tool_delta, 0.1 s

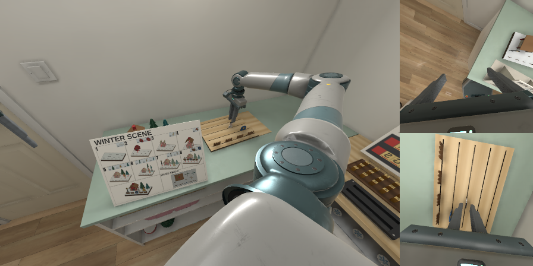R 206 540 680, 0 100 0, -39 0 92, 22. L -571 320 227, 0 100 -1, 61 1 79, 128. Base. Head -47 44. Camera 629, 0 70 72, 100 0 0

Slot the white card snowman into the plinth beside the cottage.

R499499509500500501500 L500500500 B500500500 E501500
